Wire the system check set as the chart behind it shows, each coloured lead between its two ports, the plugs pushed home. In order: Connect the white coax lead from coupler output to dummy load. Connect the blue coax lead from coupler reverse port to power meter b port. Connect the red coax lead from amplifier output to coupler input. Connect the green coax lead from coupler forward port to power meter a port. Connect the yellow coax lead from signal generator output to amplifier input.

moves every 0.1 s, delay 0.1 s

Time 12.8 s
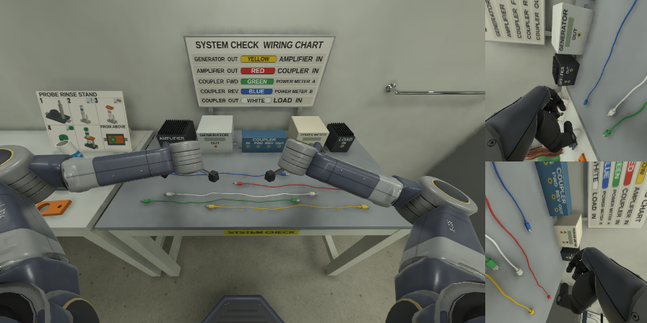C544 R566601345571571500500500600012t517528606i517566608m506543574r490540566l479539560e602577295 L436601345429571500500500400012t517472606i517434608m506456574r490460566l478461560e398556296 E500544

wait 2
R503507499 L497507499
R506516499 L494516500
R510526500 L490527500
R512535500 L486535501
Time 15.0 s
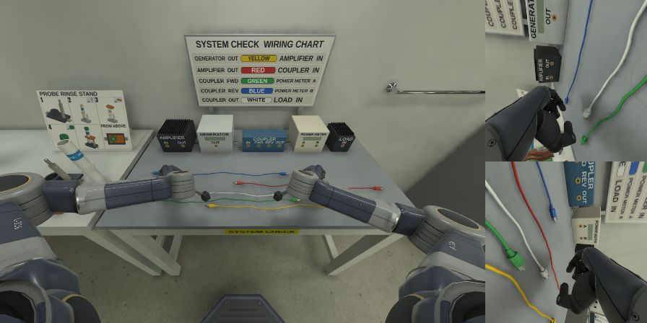C544 R575628346571571500500500600012t517527606i517566608m506543574r490540566l479539560e609589284 L426628346429571500500500400012t517472606i517434608m506456574r490460566l478461560e393568291 E500544

hold
R500506499 L500506499
R499513500 L499512499
R499519500500499500500 L499519499
R498522500 L498523499
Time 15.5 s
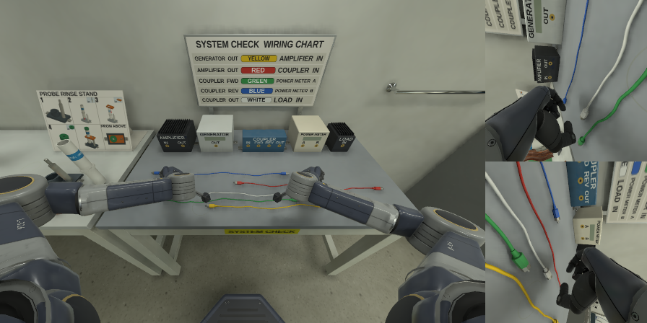C544 R575631346571571500500500600012t517527606i517566608m506543574r490540566l479539560e608590284 L426631346429571500500500400012t517472606i517434608m506456574r490460566l478461560e393570291 E500544

R499522500 L499522499
R500519500e498505499 L499518499500499500500e504509503
R500514499 L500514499e504506503
R500509499 L501510499
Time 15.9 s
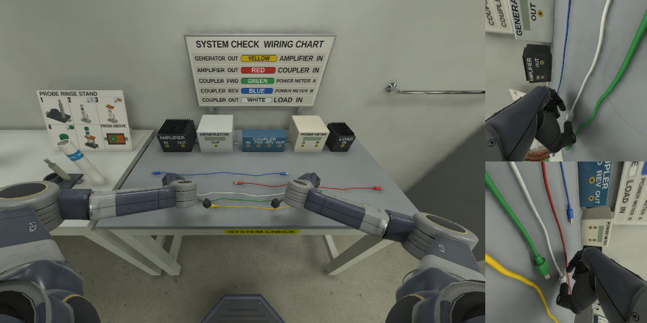C544 R575641346571571500500500600012t517527606i517566608m506543574r490540566l479539560e607594282 L426641346429571499501500400012t517472606i517434608m506456574r490460566l478461560e395575291 E500544

R499505499
R499504499t501500500
hold
L501503499t501500501
